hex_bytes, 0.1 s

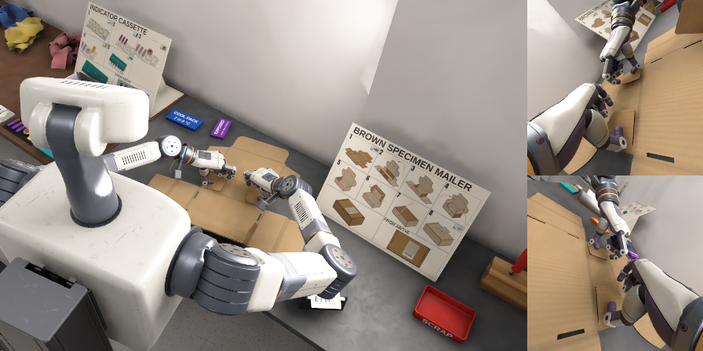R 39 1121 969, -21 95 25, -60 -33 73, 28, tips 16 17 106, 16 77 108, 6 44 74, -10 40 66, -21 39 59. L -67 1121 1012, 32 95 3, -94 33 -10, 28, tips 16 -17 106, 16 -76 107, 6 -44 75, -10 -40 66, -21 -39 60. Base. Camera 1134, 5 73 68, 100 -6 0

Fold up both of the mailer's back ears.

7FB81878C82E805802B408008008008008008008008008008008008008008008007F87E97897D27F8802B70800800800800800800800800800800800800800800800800800800
